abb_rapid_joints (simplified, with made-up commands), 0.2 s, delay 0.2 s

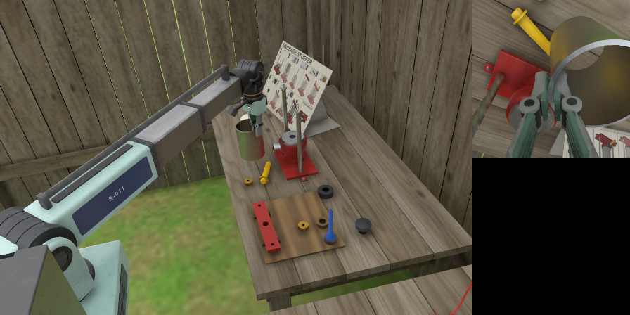R joints 43 90 176 176 0 -90 17, 640 -559 174, 0 0 -100, 87 50 0, 4. Torso joints 656. Base. Camera -569 -367 936, 82 -7 -57, -17 -98 -13
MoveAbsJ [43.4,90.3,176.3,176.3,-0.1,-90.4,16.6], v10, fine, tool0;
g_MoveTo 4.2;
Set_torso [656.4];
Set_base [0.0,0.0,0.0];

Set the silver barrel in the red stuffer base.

MoveAbsJ [46.0,97.5,176.9,176.9,-0.2,-97.0,46.6], v300, fine, tool0;
g_MoveTo 0.0;
Set_base [0.1,0.0,0.0];
